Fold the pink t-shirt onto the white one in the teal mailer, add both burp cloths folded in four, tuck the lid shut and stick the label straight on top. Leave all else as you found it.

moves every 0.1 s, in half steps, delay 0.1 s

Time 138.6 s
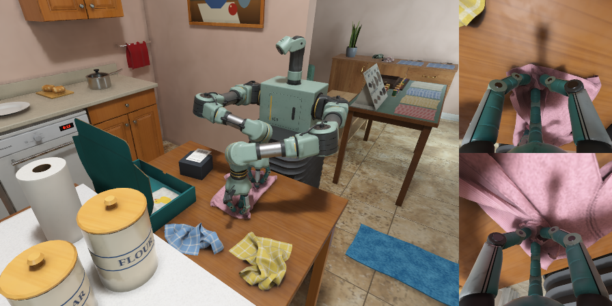C530 R526669483500600500514500599018t500484647i514508647m484509647e471596525 L505670443500600500401500487018t500516647i515491647m484491647e574600447

Rt500505500i496497500m504497500 Lt500494500i495503500m505502500
Rt500505500i495497500m504497500 Lt500494500i495503500m505503500
Rt500506500i495497500m505498500 Lt500494499i494503499m506503499
Rt500506500i494497500m505498500 Lt500494499i494503499m506503499
Rt500507500i493496499m506497500 Lt500493499i494504499m506504499
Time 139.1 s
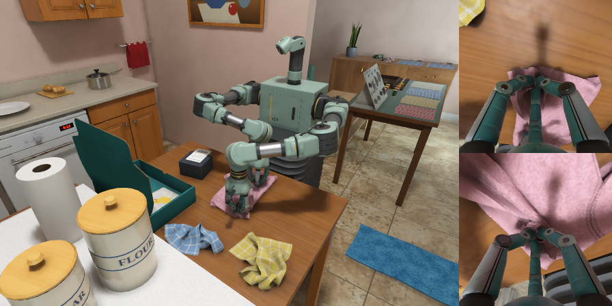C530 R526669483500600500514500599006t500491647i509506648m489506647e471596525 L505670443500600500401500487005t500509648i510494648m490494648e574600447

Rt500508498i494496498m506497499 Lt500498499i498502499m506504499
Rt500504498i497497498m507496499 Lt500491495i490507494m510506494
Ri497497497 Lt500479487i475515482m525515482
Rt500517491i480487487m518490488 Lt500469479i464521468m535521468
Rt500528483i467480474m529483475 Lt500466476i461523463m537522463
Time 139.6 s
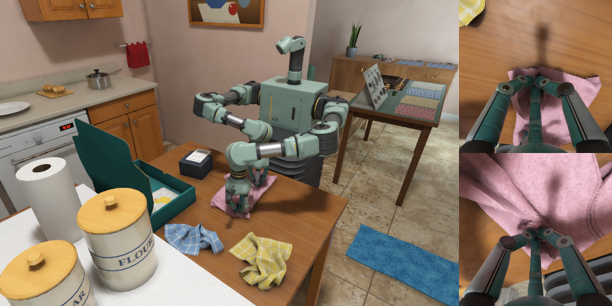C530 R526669483500600500514500599003t500492649i509506649m492505649e471596525 L505670443500600500401500487002t500508648i508495648m492495648e574600447

Rt500535474i459476460m537478461
Rm537478462
hold
Ri460476461
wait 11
R501492502 L501492502
R501484502 L500486500
R504474500 L501478497
R506466499 L503472496
R508462498 L503468496
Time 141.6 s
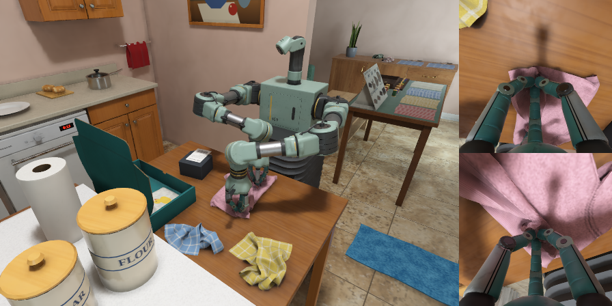C530 R526667483500600500514500599001t500493648i508506649m493506648e472595525 L505668443500600500401500487001t500507648i507494648m493494648e574599447

R509460496 L504466494
R511460495 L504466494
R513462494 L504468494
R514462493 L505472493
R513464491 L505474493
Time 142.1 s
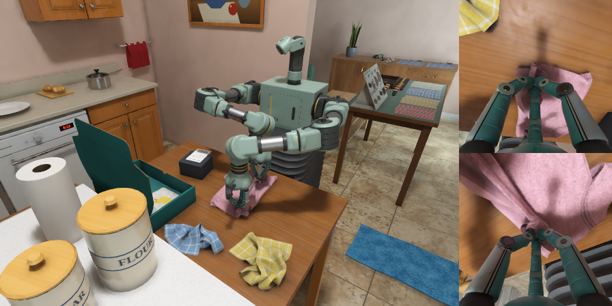C530 R528659482499600500514500599001t500493648i508506649m493506648e473590524 L505662441500600500401500487001t500507648i507494648m493494648e575595447

R517466489 L507474492
R519468488 L507474492
R522468487 L509478491
R522470487 L512480492
R523472484 L512482492
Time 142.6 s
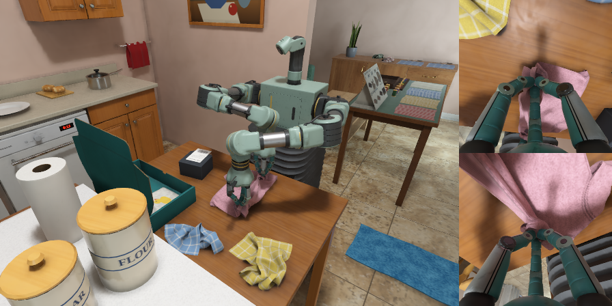C530 R531653479499600500514500599001t500493648i508506649m493506648e477586522 L506657439500600500401500487001t500507648i507494648m493494648e576592447

R524474486 L512482492
R521478487 L510486493
R518482491 L506488495
hold
hold
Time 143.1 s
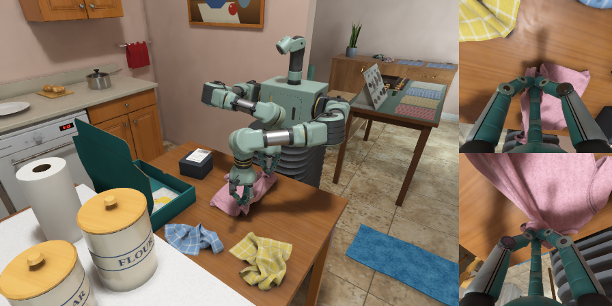C530 R536648476499600500514500599001t500493648i508506649m493506648e482583520 L508655437500600500401500487001t500507648i507494648m493494648e578590447

hold
hold
R501498502
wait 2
R504502500 L507506496500498500500t500468476i463523464m536522464
R512506496 L513514491500496500500t500479484i473517476m526516476
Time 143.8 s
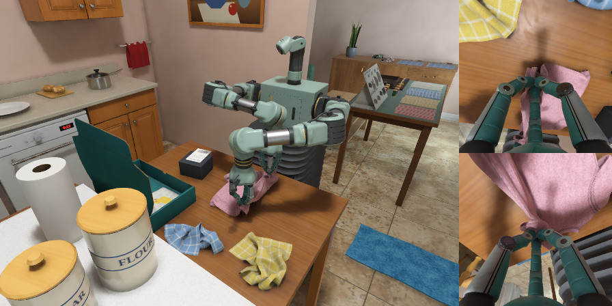C530 R537648475499600500514500599001t500493648i508506649m493506648e483582520 L508654437500600500401500487001t500507648i507494648m493494648e578590447

R521516492 L523526479500492500500t500502495i497503493m503503493
R529522486 L533528472500488500500t500518499i514493499m485493499
R534530483 L546520470500482500500t500521500i518490500m482490500
R538532481 L554504473500480500500t500520502i519490502m481489502
R538534483 L555486477498480501500t500507501i509495501m491495501
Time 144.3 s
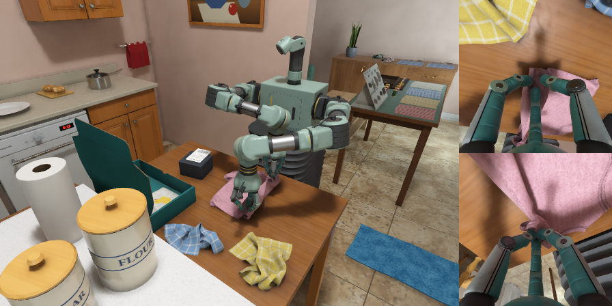C530 R541652473500600500513500599001t500493648i508506649m493506648e487585517 L513659432500600500402500481024t500522646i516490646m483490646e582593444

R537532484 L555470479498480501500i502499500m498499500
R533530486 L552460483500480500500t500498500m502501500
R527526487 L552456483500480500500
R526522489 L554462482500480500500
R521520489 L558468482500482500500
